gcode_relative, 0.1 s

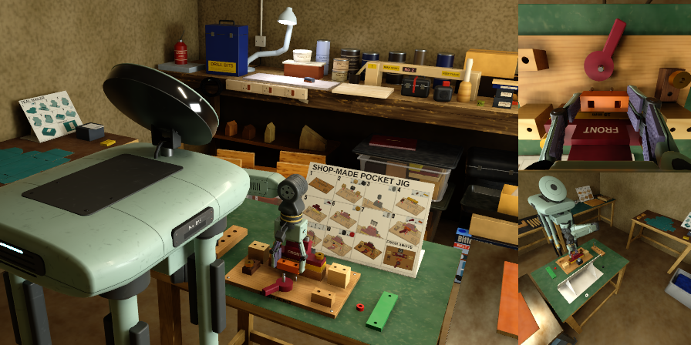R 529 -134 905, 0 0 -100, -2 100 0, 71. Base. Camera -629 -658 1691, 82 45 -36, 49 -87 2

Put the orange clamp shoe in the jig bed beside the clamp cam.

G91 G1 X-0.4 Y0.1 Z-0.3 A0.0 B0.0 C0.0 S61.8
